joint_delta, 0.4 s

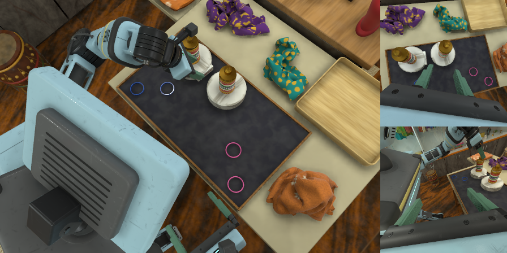R joints 77 33 0 139 -64 89 4, 304 -128 356, -3 92 -40, 100 2 -3, 110. L joints 111 42 -53 110 -107 102 43, 556 202 280, 47 -12 -87, -27 -96 -1, 50. Torso joints 383. Base. Camera 353 -151 1004, 11 29 -95, 80 -59 -9

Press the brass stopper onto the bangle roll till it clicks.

done
